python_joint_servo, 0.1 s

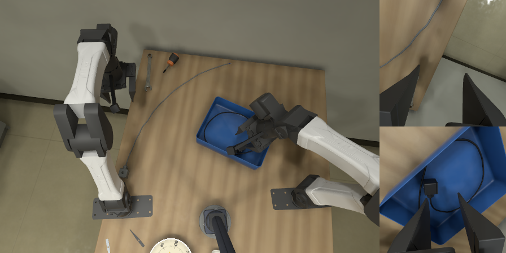R joints 37 -17 129 51 91 91, 247 -107 88, 24 17 -96, 78 55 30, 50. L joints 1 25 74 82 89 1, 398 292 120, -1 -2 -100, -1 100 -2, 75. Camera -3 80 908, 35 -2 -94, -5 -100 0
right.servo_j([0.644, -0.299, 2.250, 0.890, 1.582, 1.594])
right.gripper.move(0.050)
left.servo_j([0.011, 0.444, 1.287, 1.424, 1.551, 0.018])
left.gripper.move(0.075)

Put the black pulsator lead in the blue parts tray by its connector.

right.servo_j([0.601, -0.434, 2.214, 0.928, 1.582, 1.548])
